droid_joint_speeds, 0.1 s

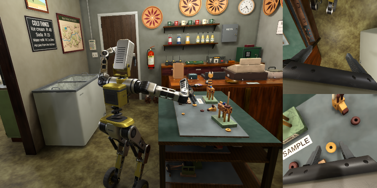R joints 45 67 -37 96 -136 107 96, 435 -517 55, 6 -50 -87, -99 -11 0, 59. L joints 148 23 -129 67 140 -104 32, 448 191 368, 0 0 -100, 0 100 0, 110. Torso joints 347. Base. Camera -1117 -907 635, 81 50 -30, 52 -86 -5

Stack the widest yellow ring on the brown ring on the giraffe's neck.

[-0.04, -0.01, -0.01, -0.01, -0.01, -0.04, 0.02, 0.46, 0.00, 0.00, 0.00, 0.00, 0.00, 0.00, 0.00, 0.00, 0.000, 0.000, 0.000, 0.00]
